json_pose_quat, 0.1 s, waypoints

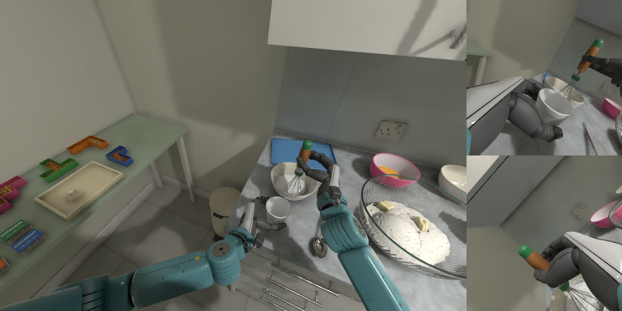R 562 -107 194, 69 72 -1, 72 -69 3, 22, tips 15 33 123, 21 70 126, 5 70 126. L 451 -48 55, 45 -82 -36, -88 -47 -2, 65, tips 16 -6 125, 21 -87 126, 5 -85 126. Base. Head 12 41. Camera 121 16 558, 74 15 -66, 20 -98 0
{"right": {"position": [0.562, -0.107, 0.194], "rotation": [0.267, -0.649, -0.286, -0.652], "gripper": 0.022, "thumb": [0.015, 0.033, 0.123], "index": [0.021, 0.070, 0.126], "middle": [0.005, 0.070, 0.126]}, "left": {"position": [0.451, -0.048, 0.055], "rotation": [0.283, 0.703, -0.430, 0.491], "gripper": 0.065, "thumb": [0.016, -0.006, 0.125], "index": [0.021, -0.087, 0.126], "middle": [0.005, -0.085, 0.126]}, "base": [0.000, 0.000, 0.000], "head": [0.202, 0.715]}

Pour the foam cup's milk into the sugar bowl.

{"right": {"position": [0.604, -0.089, 0.194], "rotation": [0.264, -0.651, -0.282, -0.654], "gripper": 0.009, "thumb": [0.019, 0.059, 0.112], "index": [0.020, 0.053, 0.121], "middle": [0.004, 0.060, 0.123]}, "left": {"position": [0.452, -0.048, 0.055], "rotation": [0.285, 0.704, -0.429, 0.488], "gripper": 0.090, "thumb": [0.015, 0.006, 0.125], "index": [0.021, -0.100, 0.126], "middle": [0.004, -0.099, 0.126]}, "head": [0.197, 0.715]}
